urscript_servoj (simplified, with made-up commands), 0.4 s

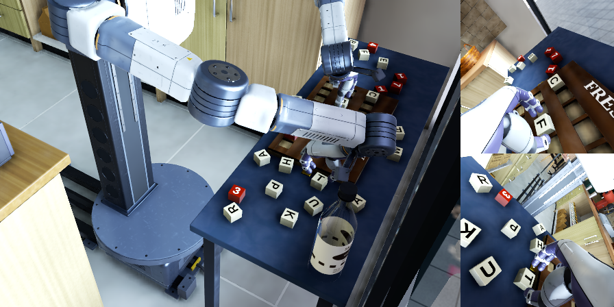R joints 81 3 -102 35 -55 99 33, 579 -42 804, 2 21 -98, -99 12 0, 38, tips 15 20 124, 24 73 125, 6 73 125, -10 40 66, -21 39 60. L joints 75 36 -94 97 59 -115 152, 518 259 805, -1 5 -100, 4 -100 -6, 39, tips 15 -20 124, 24 -73 126, 7 -74 125, -10 -40 63, -22 -40 58. Torso joints 636. Base. Camera 767 -810 1588, -35 63 -69, 86 51 3
right: servoj([1.4071, 0.0587, -1.7739, 0.6045, -0.9526, 1.7314, 0.5699])
right: rq_move(153)
right: set_thumb([0.015, 0.020, 0.124])
right: set_index([0.024, 0.073, 0.125])
right: set_middle([0.006, 0.073, 0.125])
right: set_ring([-0.010, 0.040, 0.066])
right: set_little([-0.021, 0.039, 0.060])
left: servoj([1.3075, 0.6336, -1.6388, 1.6846, 1.0259, -2.0106, 2.6544])
left: rq_move(152)
left: set_thumb([0.015, -0.020, 0.124])
left: set_index([0.024, -0.073, 0.126])
left: set_middle([0.007, -0.074, 0.125])
left: set_ring([-0.010, -0.040, 0.063])
left: set_little([-0.022, -0.040, 0.058])
set_torso([0.636])
set_base([0.000, 0.000, 0.0000])

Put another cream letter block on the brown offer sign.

right: servoj([1.4062, 0.0580, -1.7742, 0.6028, -0.9529, 1.7314, 0.5685])
right: set_little([-0.021, 0.040, 0.060])
left: servoj([1.4935, 0.5996, -1.8053, 1.6914, 1.0420, -1.8461, 2.4453])
left: rq_move(154)
left: set_thumb([0.015, -0.021, 0.124])
left: set_ring([-0.010, -0.040, 0.066])
left: set_little([-0.021, -0.039, 0.060])
